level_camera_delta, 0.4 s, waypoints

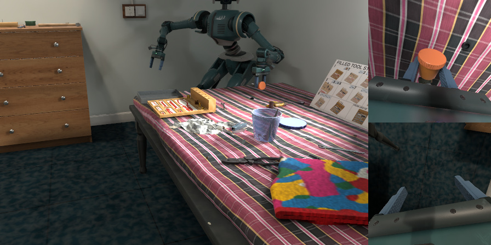R -224 487 2584, -25 94 -22, -67 0 75, 110. L 485 510 2085, 0 100 0, -89 0 -45, 42. Base. Camera 575, 0 34 94, 100 0 0

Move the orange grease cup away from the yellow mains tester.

R500500500 L500537501500500500495 B500500500
